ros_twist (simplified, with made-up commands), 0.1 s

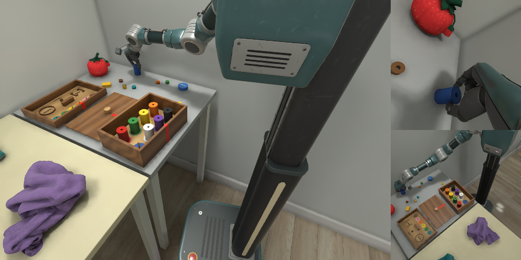R 582 -571 48, -14 -23 -96, 85 -53 0, 18, tips 15 23 124, 16 68 125, 7 45 63, -10 42 57, -22 42 51. Base. Camera 86 416 550, 12 -73 -67, -98 -18 3

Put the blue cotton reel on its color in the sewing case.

twist: {linear: {x: 0.000, y: 0.000, z: 0.000}, angular: {x: 0.00, y: 0.00, z: 0.00}}
gripper: {position: 0.003}
thumb: {thumb_x: 0.000, thumb_y: 0.000, thumb_z: 0.000}
index: {index_x: 0.000, index_y: 0.000, index_z: 0.000}
middle: {middle_x: 0.000, middle_y: 0.000, middle_z: 0.000}
ring: {ring_x: 0.000, ring_y: 0.000, ring_z: 0.000}
little: {little_x: 0.000, little_y: 0.000, little_z: 0.000}
cmd_vel: {linear: {x: 0.000, y: 0.000}, angular: {z: 0.00}}
